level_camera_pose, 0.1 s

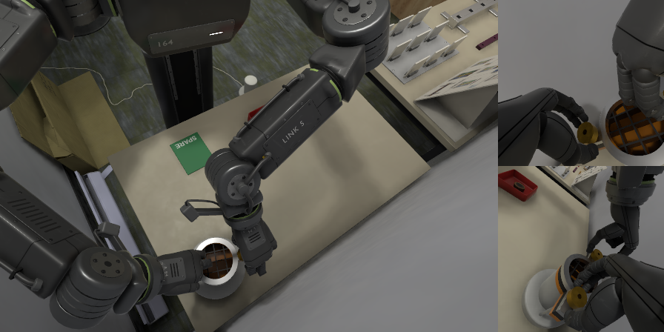R -63 554 45, -2 100 0, 97 2 26, 31, tips 12 18 104, 20 61 105, 5 62 106, -8 33 54, -18 33 48. L 50 554 69, 0 100 0, -50 0 87, 30, tips 13 -18 104, 20 -61 105, 5 -61 105, -8 -34 54, -18 -33 48. Base. Camera 722, 9 90 42, 99 -10 0
R484638261498600500597502526031t500500500i500500500m500500500r500500500l500500500 L513639267500600500450500587030t500500500i500500500m500500500r500500500l500500500 B500500500

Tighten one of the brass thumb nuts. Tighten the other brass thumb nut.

R484638261500600500586500551031m500499500r500500501l500500501 L512638267500600500428500570031m500501500r500500502l501501501
